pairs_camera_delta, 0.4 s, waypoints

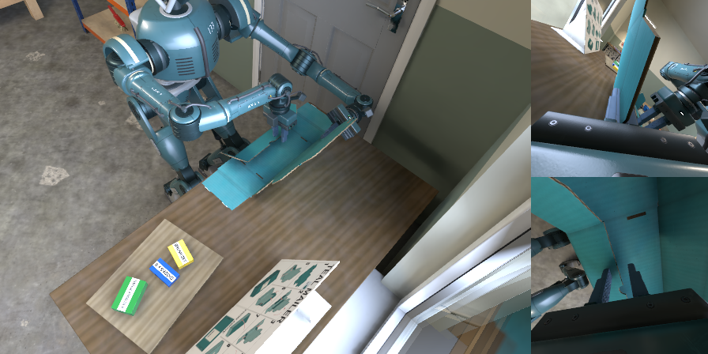R 49 -143 1250, 3 62 78, 70 54 -46, 30. L 196 -130 1177, -69 57 -43, -61 -79 -7, 3. Base. Camera 986, 5 -56 -82

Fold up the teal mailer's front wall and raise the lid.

R: position x=-1 y=+9 z=+12 rotation rx=-0.3 ry=+0.0 rz=+0.2 grip=+1 | L: position x=-1 y=+2 z=+3 rotation rx=+0.5 ry=+0.2 rz=+0.5 grip=-3 | base forward=+0 left=+0 turn_left=+0.0
